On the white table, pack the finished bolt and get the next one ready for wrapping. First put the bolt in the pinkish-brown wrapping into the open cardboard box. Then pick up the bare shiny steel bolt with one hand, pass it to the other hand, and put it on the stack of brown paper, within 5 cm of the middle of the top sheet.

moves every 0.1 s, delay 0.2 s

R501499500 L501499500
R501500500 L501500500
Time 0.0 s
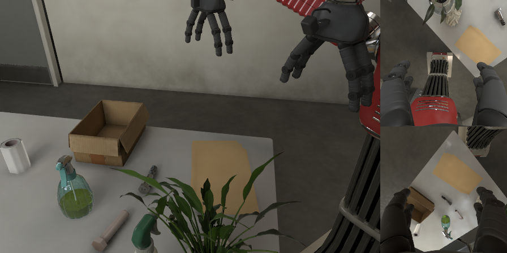C532 R512564466500600500556500417126t518426647i518574647m482574647r482426647e559528529 L561560381500600500444500583126t518574647i518426647m482426647r482574647e628515336

R501504500e495514500 L500505500e497510498
R500510500e492525499 L500510501e495519496
R499517501e492531499 L499516500e494525495
R500520500e492534499 L500519500e494527495
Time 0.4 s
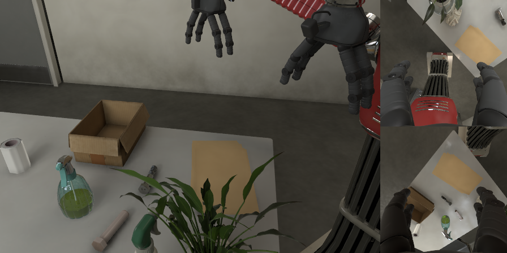C532 R512567466500600500556500417126t518426647i518574647m482574647r482426647e557533529 L561562381500600500444500583126t518574647i518426647m482426647r482574647e627519335

R501523500e492537499 L501523500e494530494
R500526500e492538499 L501527501e493531493
R500525501e493535499 L500525500e494530494
R500522500500500499500e494531499 L500521500500500499500e495527495
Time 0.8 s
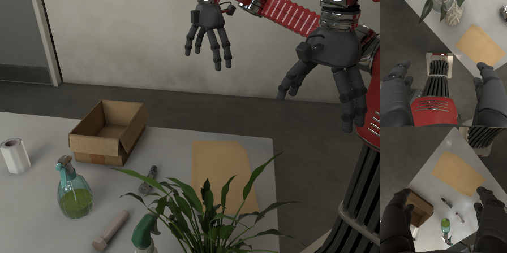C532 R511578466500600500556500417126t518426647i518574647m482574647r482426647e554549528 L561573381500600500444500583126t518574647i518426647m482426647r482574647e624532332

R501520500e494530498 L502520500e495526495
R501521500e494530498 L501522501e495527494
R501520501e496527499 L500520500e495524495
R501519501e497524500 L500519500e495524495
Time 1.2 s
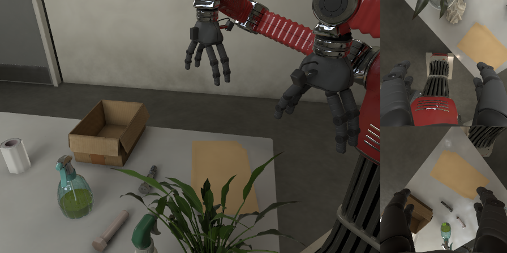C532 R511588465501600500556500417126t518426647i518574647m482574647r482426647e551562528 L561583381501600500444500583126t518574647i518426647m482426647r482574647e622544330

R501518501e498521500 L501518501e495523495
R501517500e498519500 L501516501e496522495
R500516500e498518500 L501515500e496521495
R501516500e499517500 L501516500e496520495
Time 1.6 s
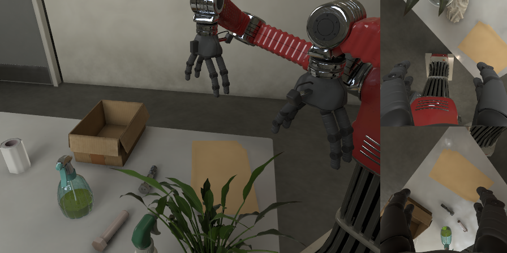C532 R511596466501600500556500417126t518426647i518574647m482574647r482426647e551572528 L560592381501600500444500583126t518574647i518426647m482426647r482574647e620553328

R501517501e499518500 L501517501e495522495
R501516501e498519500 L500516501e495522496
R501516501e498519500 L501517501e495522496
R501518500e498520500 L501518501e494524495
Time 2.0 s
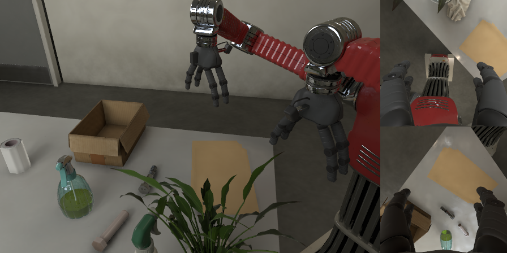C532 R511604466501600500556500417126t518426647i518574647m482574647r482426647e550580528 L560599381501600500444500583126t518574647i518426647m482426647r482574647e618562327

R501517500e499519500 L501517500e495523495
R501518501e499520501 L501518501e494524495
R501517501e499520501 L501517501e494524495
R501518501e499520501 L501518501e493525495
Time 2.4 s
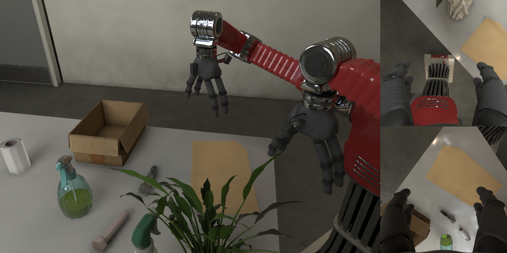C532 R511612466501600500556499417126t518426647i518574647m482574647r482426647e549588529 L561608381501600500444500583126t518574647i518426647m482426647r482574647e615572325

R501515501e499519500 L502515501e494523495
R502510501500500501500e498517499 L502509501500500501500e494519497
L502504501e495515498
L502499501
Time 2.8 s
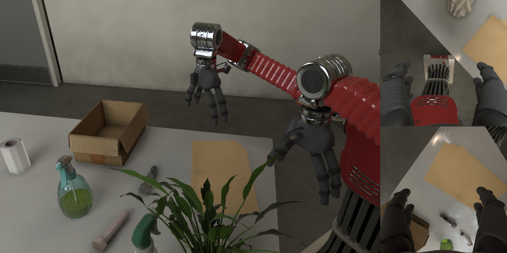C532 R511619466500600500556500417126t518426647i518574647m482574647r482426647e549596529 L561614381500600500444500583126t518574647i518426647m482426647r482574647e612582323

L502499501
hold
hold
hold
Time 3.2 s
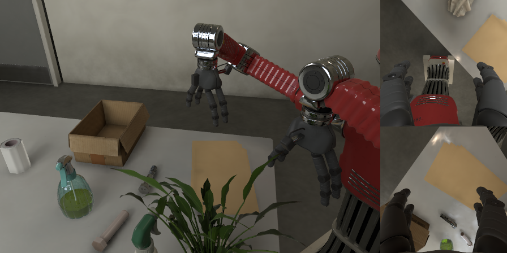C532 R512619466500600500556500417126t518426647i518574647m482574647r482426647e549597529 L561614381500600500444500583126t518574647i518426647m482426647r482574647e612583323

R498500496500499501500t500503500i500498500m500498500r500502500
R494502491500498501500t500506500i500494500m500494500r500506500
R487504481500496502500t500509500i500491500m500491500r500509500
R481506473500494503500t500510500i500490500m500490500r500510500
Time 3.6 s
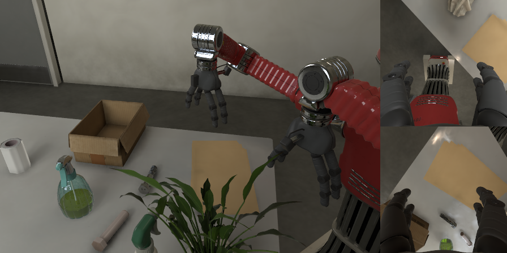C532 R510620464499600500557501418125t518430647i518571647m482571647r482429647e548596527 L561615381500600500444500583126t518574647i518426647m482426647r482574647e612583323

R476508466501493504500t500509500i500490500m500490500r500510500
R473510461501492505500t500507500i500490500m500490500r500510500
R471510459500491505500t500505500i500489500m500489500r500511500
R472509460500491505500t500505500i500489500m500489500r500511500
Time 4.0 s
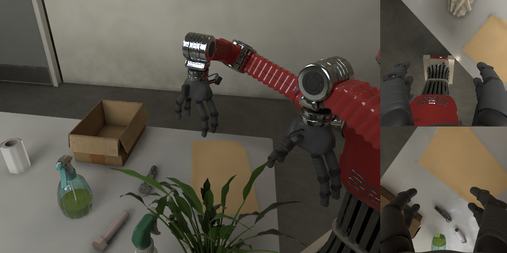C532 R500624450494600501565505424100t518442647i518558647m482558647r482442647e541590517 L561615381500600500444500583126t518574647i518426647m482426647r482574647e612583323

R472509460500492505500t500506500i500489500m500489500r500511500
R471510459500492506500t500507500i500489500m500489500r500511500
R471510459500491506500t500508500i500489500m500489500r500511500e487493461
R471509459500491505500t500508500i500489500m500489500r500511500e489494460
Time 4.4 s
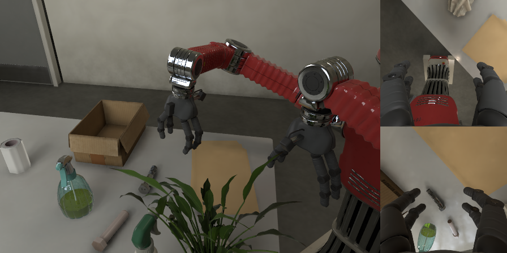C532 R487628432488599501574510433079t518449647i518544647m482544647r482456647e534587501 L561615381500600500444500583126t518574647i518426647m482426647r482574647e612583323

R471508459500491505500t500509500i500494500m500494500r500510500
R471509459500492506500t500509500i500495500m500495500r500505500
R471510459500492506500t500509500i500496500m500496500r500504500
R471510459500491506500t500505500
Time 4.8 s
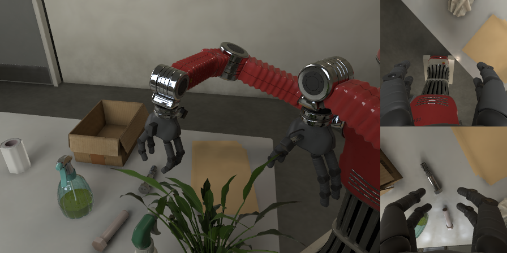C532 R474633415481598500581515443059t518460647i518535647m482535647r482467647e530585483 L561615381500600500444500583126t518574647i518426647m482426647r482574647e612583323

R471509460500491506500t500505500
R471508460500491505500t500503499i500495499m500495499r500504499
R474508463500492505500t500507498i500489497m500489497r500510497
R477507468500494505500t500502500i500500499m500500499r500499500
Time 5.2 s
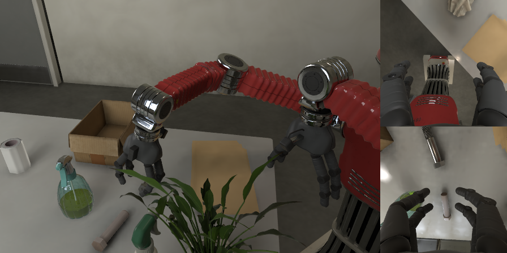C532 R461637397475597498586521454048t518467647i518531647m482531647r482470647e527589462 L561615381500600500444500583126t518574647i518426647m482426647r482574647e612583323

R484503478500496504500i500504501m500504501
R490501486500497503500
R495499494
hold
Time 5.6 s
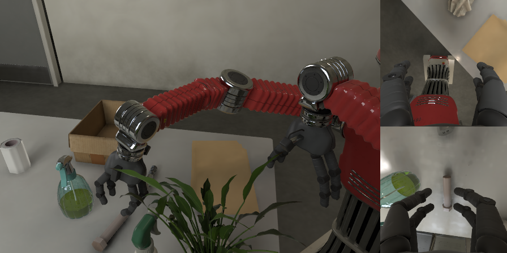C532 R454640387471596496588525461045t518469647i518530647m482530647r482470647e529593446 L561615381500600500444500583126t518574647i518426647m482426647r482574647e612583323

hold
hold
hold
hold
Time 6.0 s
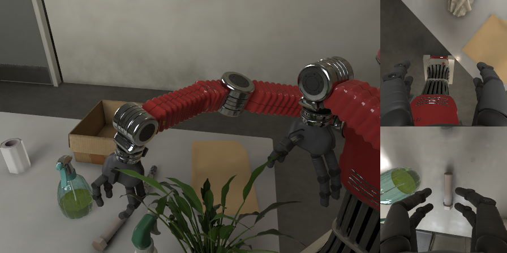C532 R453640387470595496588526461046t518469647i518531647m482531647r482469647e529594446 L561615381500600500444500583126t518574647i518426647m482426647r482574647e612583323

hold
hold
R501497501
hold
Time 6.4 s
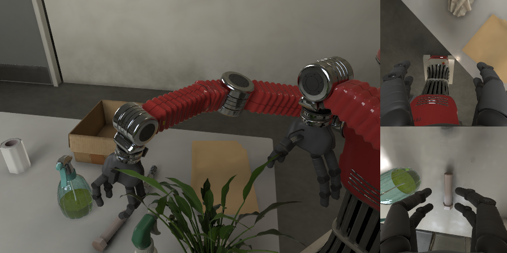C532 R453640387470595496588526461046t518469647i518531647m482531647r482469647e529594446 L561615381500600500444500583126t518574647i518426647m482426647r482574647e612583323

hold
R501498500
hold
R501500499t500501500i500499500m500499500r500501500
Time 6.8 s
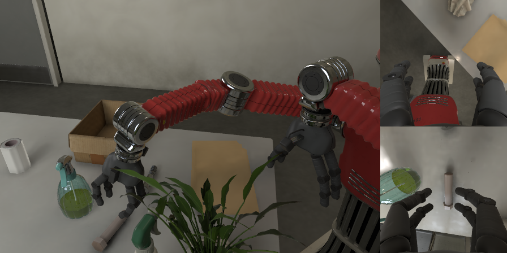C532 R453640387470595496588526461046t518469647i518531647m482531647r482469647e529593446 L561615381500600500444500583126t518574647i518426647m482426647r482574647e612583323

R500503496t500505499i500492498m500492498r500508498
R498509492t500501500i500498500m500498500r500501500
R496517486t500503499i500496499m500496499r500504499
R495522484t500500501i500501501m500501501r500499501
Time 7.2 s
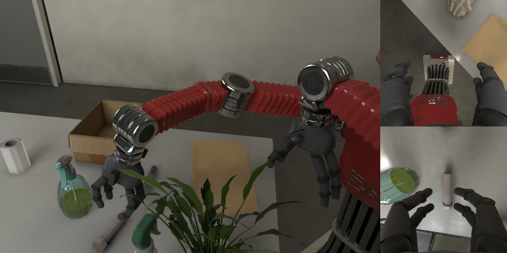C532 R453642385470595496588526461039t518472646i518527646m482527646r482473646e529595443 L561615381500600500444500583126t518574647i518426647m482426647r482574647e612583323

R494522487500499500500
R495518493t500499500
R496514497
R497509499t500504500i500496500m500496500r500503500
